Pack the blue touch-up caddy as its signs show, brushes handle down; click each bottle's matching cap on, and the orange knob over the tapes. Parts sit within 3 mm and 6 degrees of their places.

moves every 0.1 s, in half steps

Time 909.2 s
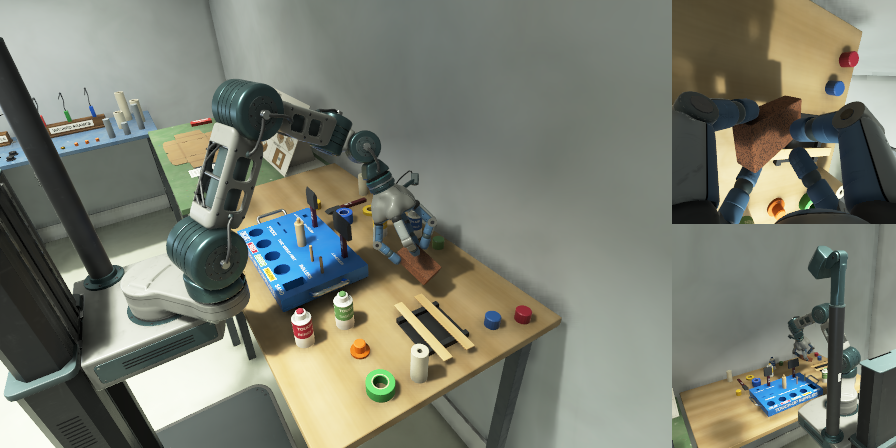C532 R532635436539588473488475404048t500453657i521500651m500520649r452500657e458545423

R397474491535504526500
R399476492535504526500
R397476491533504525500
R397476491533504525500
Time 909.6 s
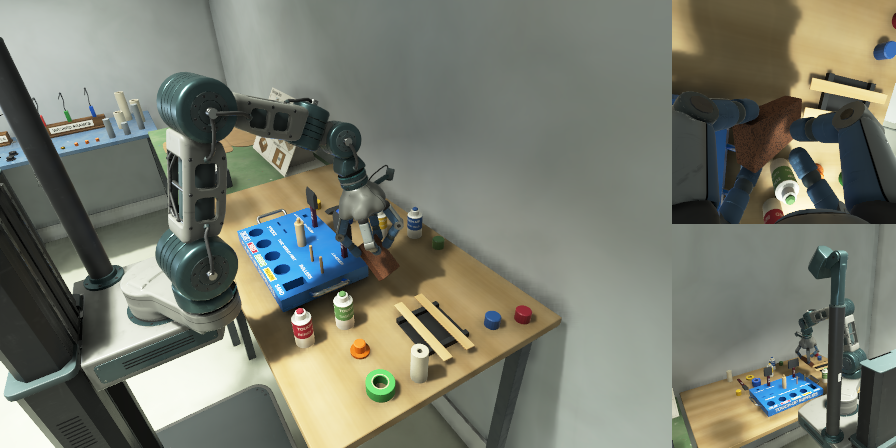C532 R510630434524597494488497401048t500453657i521500651m500520649r452500657e444537403

R397474491532506527500
R399476492532506527500
R399478492532504527500
R397480491534504528500
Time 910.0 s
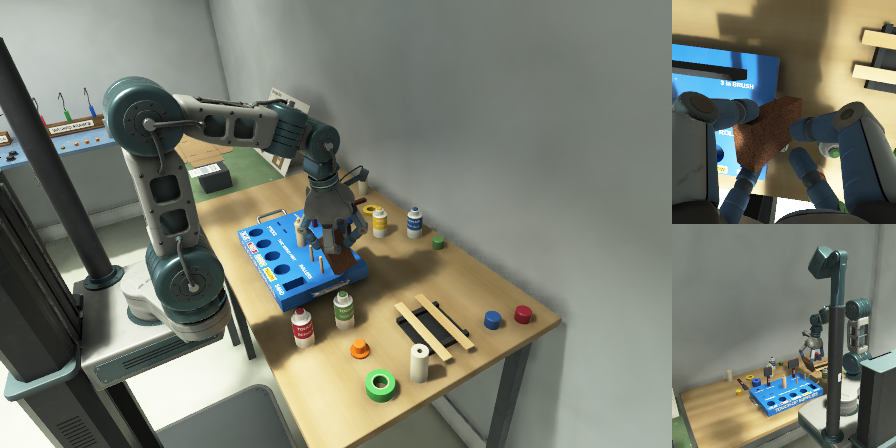C532 R491626433509599513484514402048t500453657i521500651m500520649r452500657e429535388

R397486491534504528500
R401500492532504527500
R405518494530502526500
R426534494524502521500
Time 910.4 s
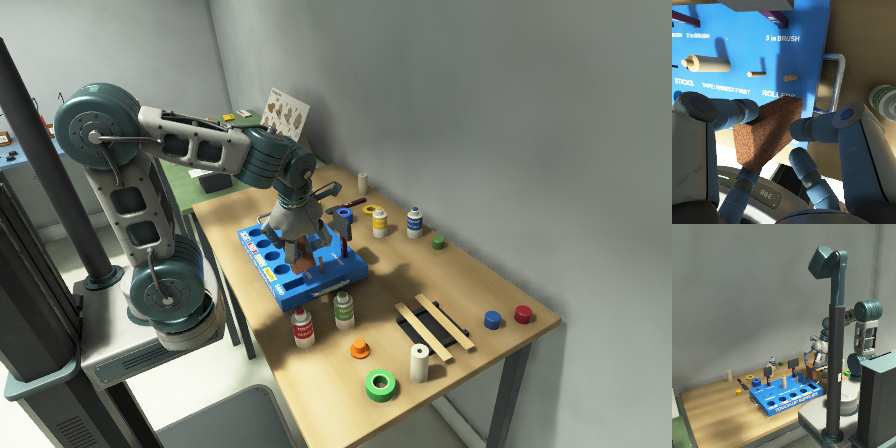C532 R468627432491593537476534409048t500453657i521500651m500520649r452500657e419535381

R456546496513502514500
R481540498
R496520500503500503500
hold
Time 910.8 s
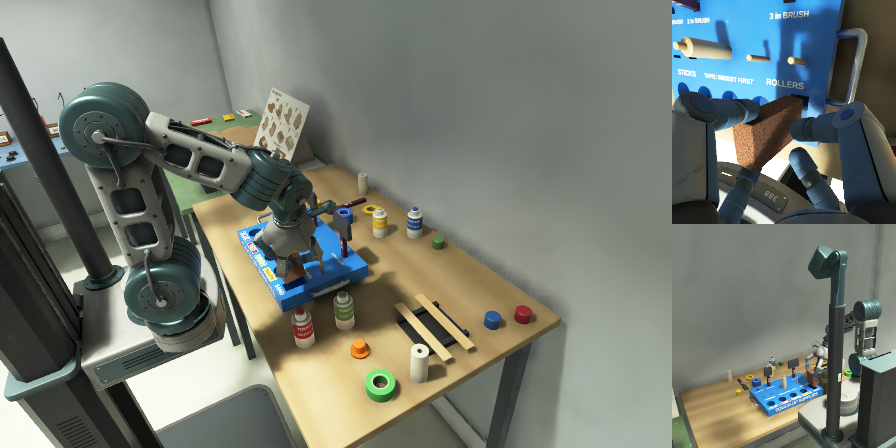C532 R464633432487590541474536411048t500453657i521500651m500520649r452500657e421535380

R500500500
hold
R503504499
R506510496498498499500
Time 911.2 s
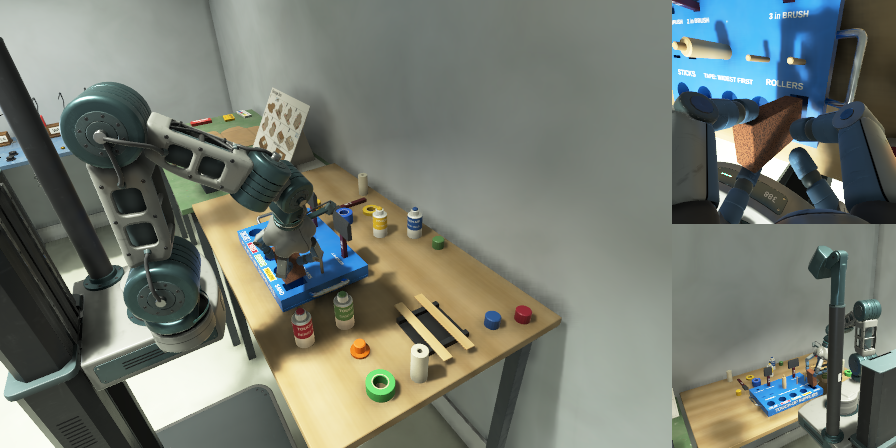C532 R464634432486590541474537411048t500453657i521500651m500520649r452500657e421535381

R505514498
R500512500
R495512502e507504494
R492514503
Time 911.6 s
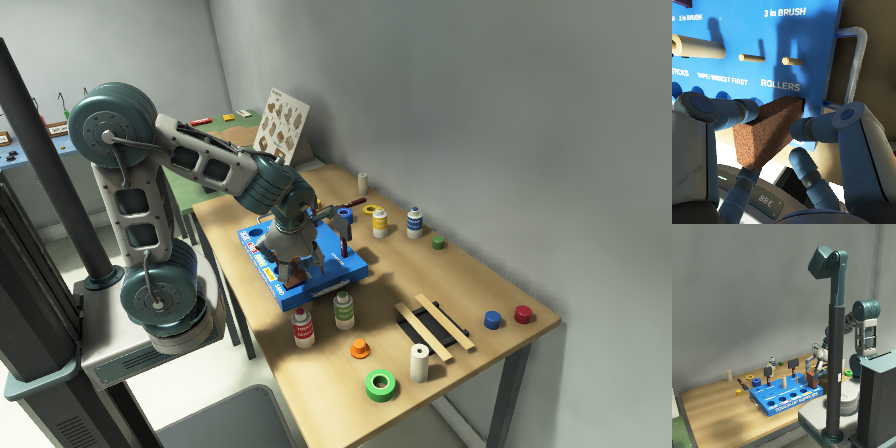C532 R464637432486591540475536410048t500453657i521500651m500520649r452500657e423535381

R491512501t500517496m500501501r529501491
R497508501r529501491
R500504500r529501491
R500502500r529501491
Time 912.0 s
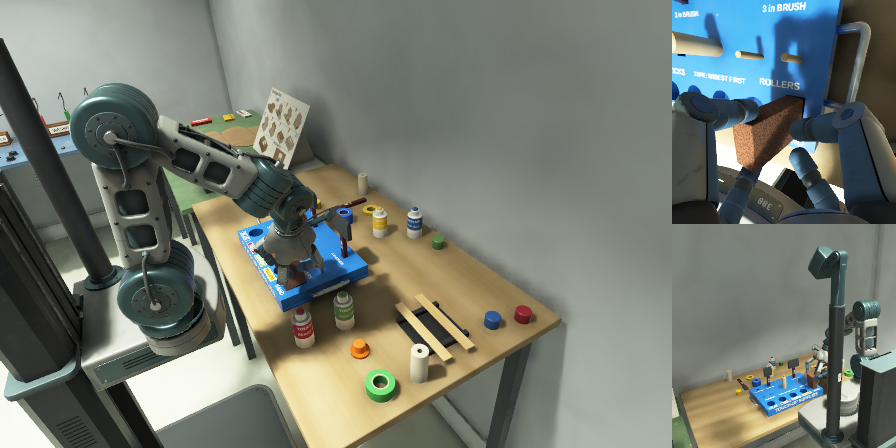C532 R463638432487591540475536410049t500453657i521500651m500521650r452500657e424535381

Rr529501491
Rr529501491
Rr529501491
R505502498503500508500t500516496i501500500m500501500r528501491
R512510492511500520500i502500500m500502501r527501492
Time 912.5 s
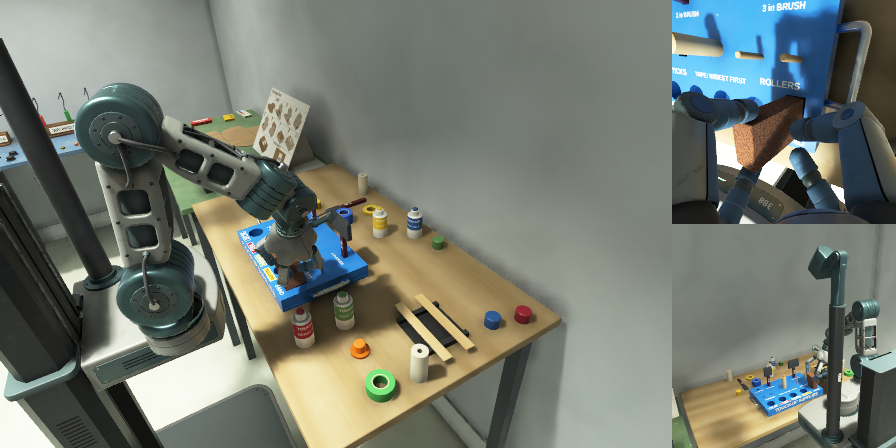C532 R464639432483589542473537411050t500453657i522500651m500522650r452500657e426535381

R518518488517502527500t500515497r526502493
R521524487518502525500i502500501m500502501r526502493
R515526491512500518500i502500501r526502493
R506526496505500509500r525502493e542522494
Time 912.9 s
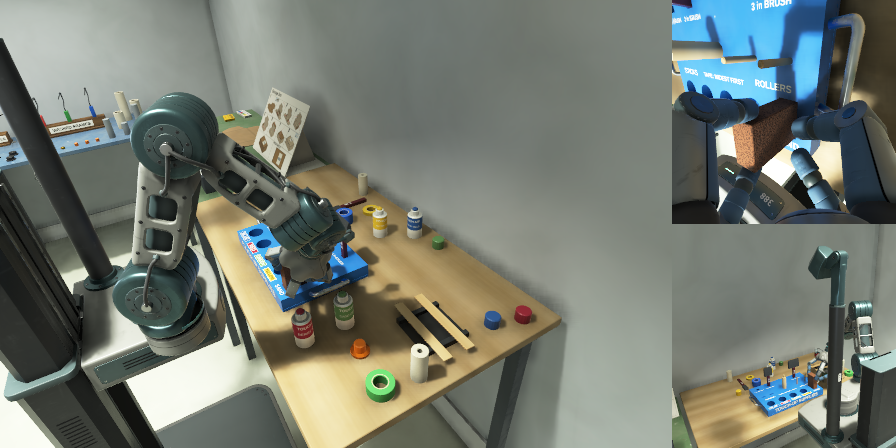C532 R467643430470581550467541415051t500453657i524500651m500523651r452500657e443540380

R500522500r525502493e517514496
R500516500t500514497m500501500r525502493
R502510501t500507498r513501497
Rt500501500m500499500r499500500
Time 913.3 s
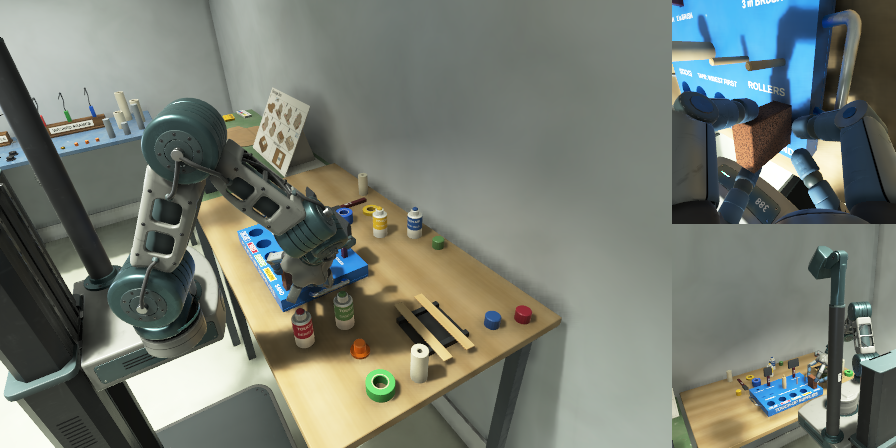C532 R467647430470581551466541415053t500453657i524500652m500524651r451500657e446542380

R500502500t500498500i502500500m500502500r498500500
Rt500496500i504500500m500504500r497500500
Rt500490500i518500503m500519503r492500500
Rt500490501i523500505m500524505r491500500
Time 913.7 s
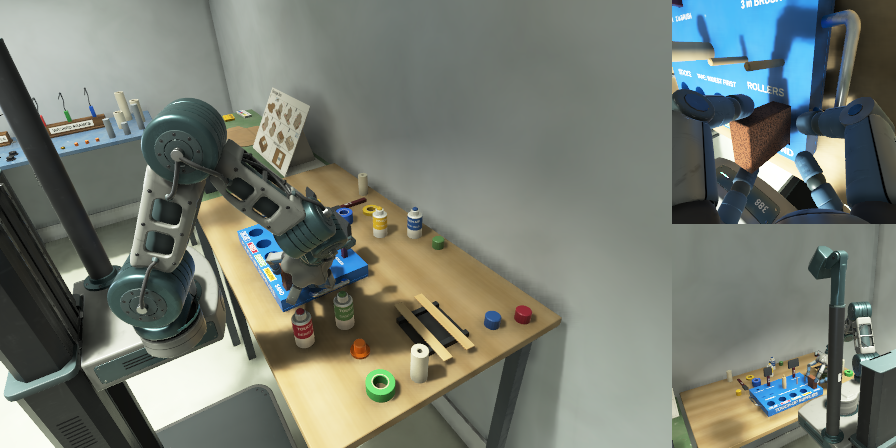C532 R467647430470581551466541415071t500445657i534500653m500534653r444500658e446542380

Rt500495501i522500505m500522505r494500500
Rt500502500i514500503m500514503r499500500
Rt500504500i508500501m500508501r505500500
hold
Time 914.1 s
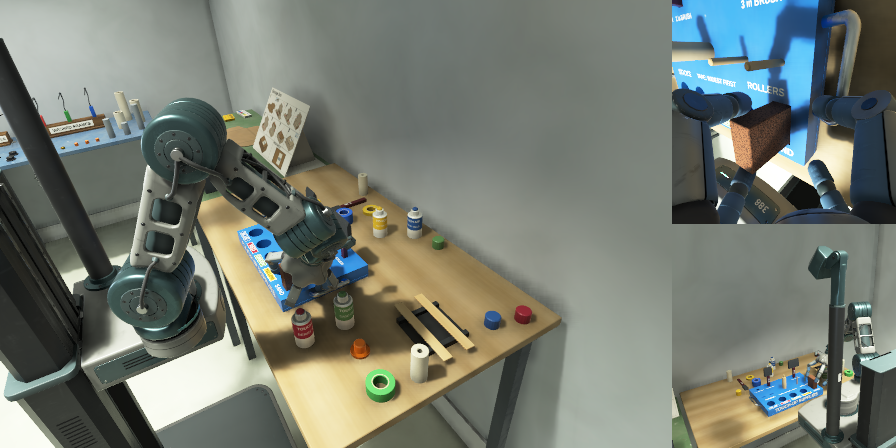C532 R467647430470581551466541415089t500444657i551500657m500552657r442500658e446542380

R500482500i503500500
R502452501i504500500
R507422505501496498500t500512500i489500501m500488501r511500500
R514404513500492496500r512500500
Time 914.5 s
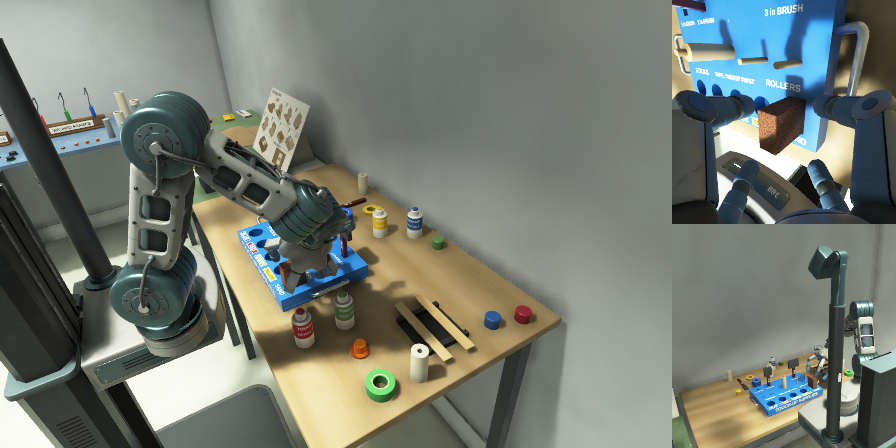C532 R468638430470581550467541415084t500448658i552500657m500551657r447500658e440539380

R528402525498486490500t500512500i488500500m500488500r512500500
R543410538498480484500t500501500i498500500m500498500r504500500
R555430550498474480500t500506499i492500498m500492498r508500498
R561454555499468478500t500506500i494500500m500495500r505500500
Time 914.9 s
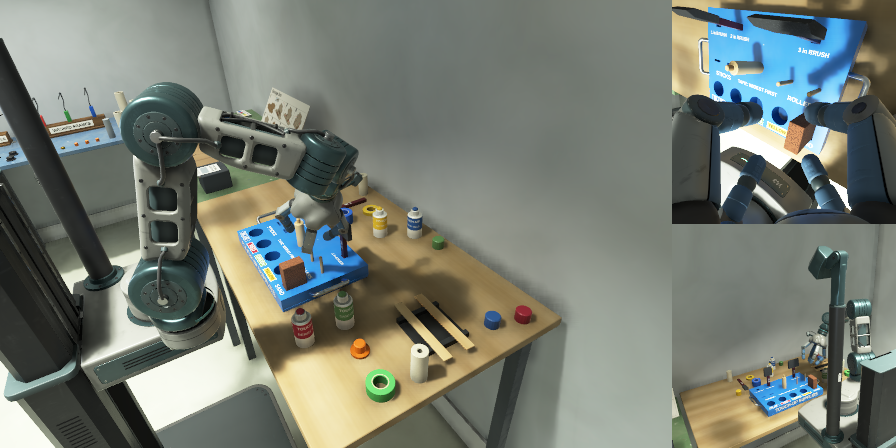C532 R477618438474586544487542410060t500460657i540500657m500539657r460500657e439537384

R565474556499466478500t500505500i495500500r505500500
R565488556497468477500t500502499i496500499m500497499r503500499e555514539
R563498555496468479500t500508497i487500496m500487496r513500496e553518540
R563504555496466479500t500501500i500500501m500500501r501500500e553518544
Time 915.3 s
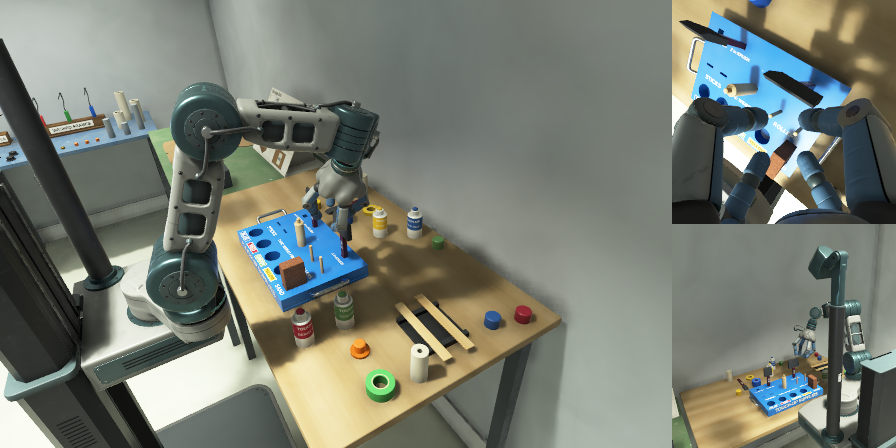C532 R491616450478591536516540410045t500467656i530500656m500531655r468500655e450540393

R565506556496466479500t500498501i503500501m500503501e551518548
R565506556496466479500m500506502r495500502e548520551
R563506555493466480500e549524554
R563506555493466482500e550528556
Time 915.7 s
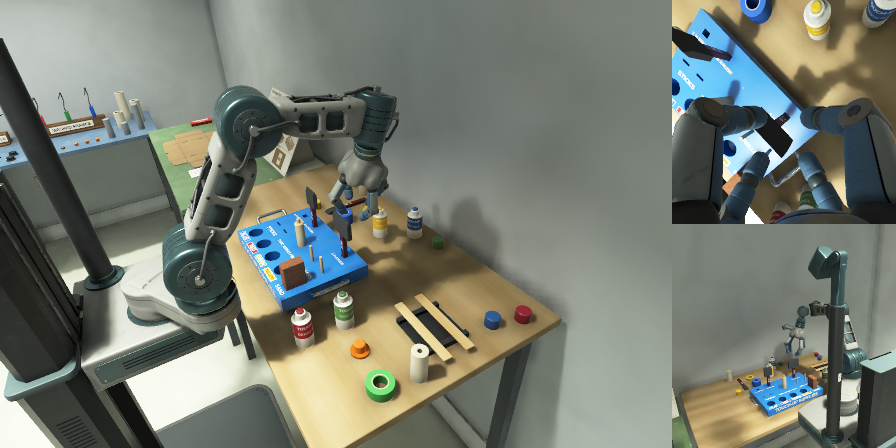C532 R505617461483595527544532416053t500464657i536500657m500536657r464500657e462545404

R563506555493466482500i501500500e551530559
R563508555493466482500e549534562
R563506555492466483500e550536567
R565506556492464483500
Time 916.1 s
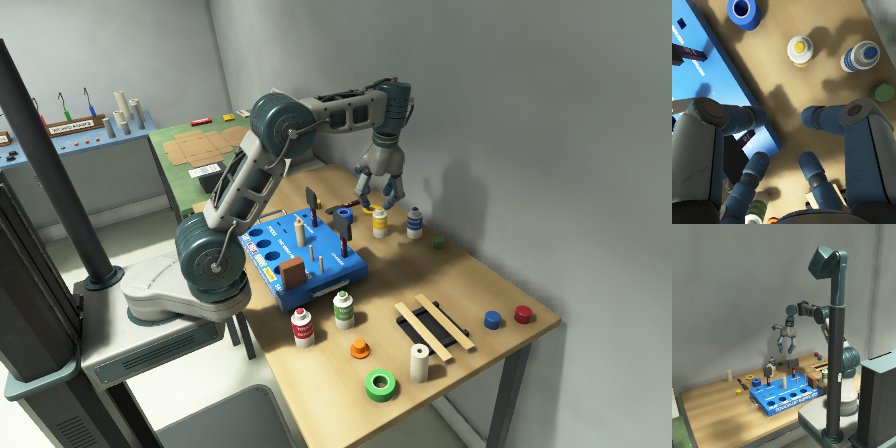C532 R518619473488598518567521429054t500464657i536500657m500536657r464500657e473552418

R567508557491464485500
R566510554491464485500
R565512556490464487500
R566516554488464486500
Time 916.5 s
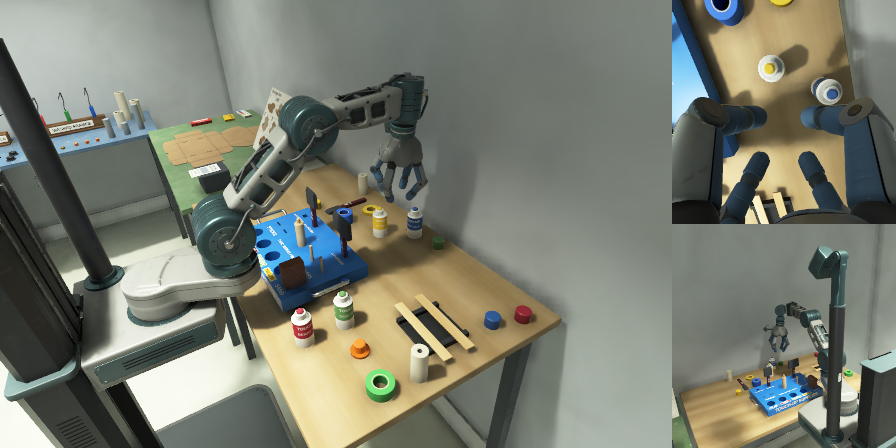C532 R532622484494599509585510449054t500463657i536500657m500536657r464500657e482558436

R564528558488464488500
R566540554488466488500
R553548544489472491500
R537554527494482493500
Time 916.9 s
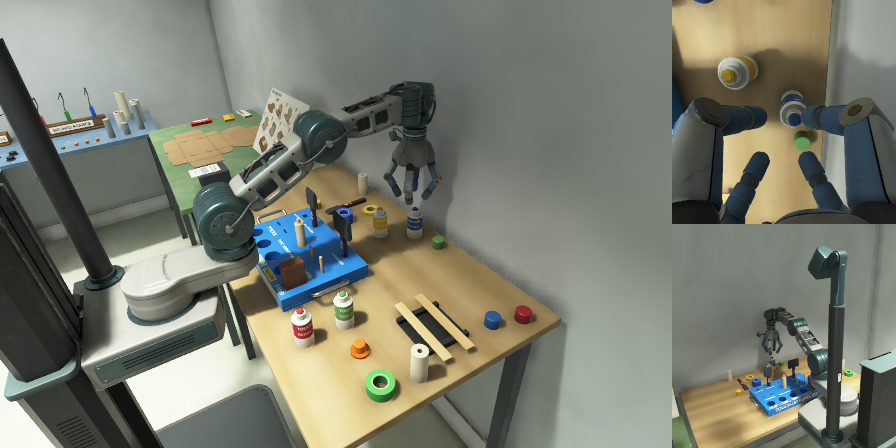C532 R543631494498600501595502469054t500463657i537500657m500536657r464500657e486571454

R521544511498492495500
R509522504
hold
hold
